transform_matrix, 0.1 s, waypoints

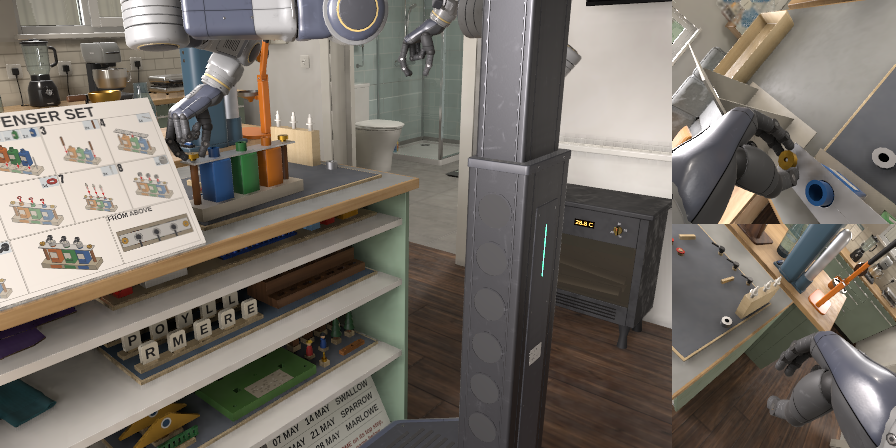R 388 -375 1146, 0 0 -100, 97 26 0, 34, tips 15 22 124, 24 72 126, 6 71 125, -10 40 66, -21 39 59. L 439 312 1029, 1 0 -100, -32 -95 0, 22, tips 15 -28 124, 24 -65 126, 6 -65 126, -10 -40 66, -21 -39 60. Base. Camera -580 916 1247, 67 -67 -32, -71 -70 -3
right matrix: -0.260 0.966 -0.001 0.388 0.966 0.260 0.001 -0.375 0.002 -0.001 -1.000 1.146; gripper: 0.034; thumb: 0.015 0.022 0.124; index: 0.024 0.072 0.126; middle: 0.006 0.071 0.125; ring: -0.010 0.040 0.066; little: -0.021 0.039 0.059
left matrix: 0.946 -0.324 0.011 0.439 -0.324 -0.946 0.001 0.312 0.010 -0.004 -1.000 1.029; gripper: 0.022; thumb: 0.015 -0.028 0.124; index: 0.024 -0.065 0.126; middle: 0.006 -0.065 0.126; ring: -0.010 -0.040 0.066; little: -0.021 -0.039 0.060
base: 0.000 0.000 0.000

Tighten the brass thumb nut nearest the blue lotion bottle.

right matrix: -0.274 0.962 0.000 0.388 0.962 0.274 -0.001 -0.375 -0.001 -0.001 -1.000 1.146; thumb: 0.015 0.021 0.124; little: -0.021 0.039 0.058
left matrix: 0.967 -0.254 0.001 0.438 -0.254 -0.967 0.003 0.312 0.000 -0.004 -1.000 1.029; gripper: 0.006; thumb: 0.017 -0.042 0.120; index: 0.023 -0.057 0.123; middle: 0.006 -0.057 0.122; ring: -0.010 -0.041 0.064; little: -0.021 -0.039 0.057
base: 0.001 0.000 -0.001
